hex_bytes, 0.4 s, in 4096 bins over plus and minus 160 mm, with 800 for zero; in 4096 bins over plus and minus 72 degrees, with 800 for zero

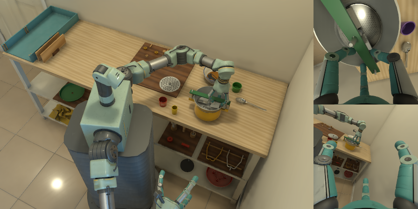R 75 1025 441, 47 10 87, 88 4 -48, 142, tips 0 -82 147, 71 41 147, -71 41 147. L 327 1280 1052, -2 100 -3, 35 3 94, 44, tips 0 21 148, 28 -20 147, -26 -23 146. Base. Camera 1421, -1 78 62, 100 2 0

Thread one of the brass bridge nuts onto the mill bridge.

8008008008008008000008008008008008008008008008008007CA7F57DC7F4835A0580087B7EF80582C8017EC852802800800800
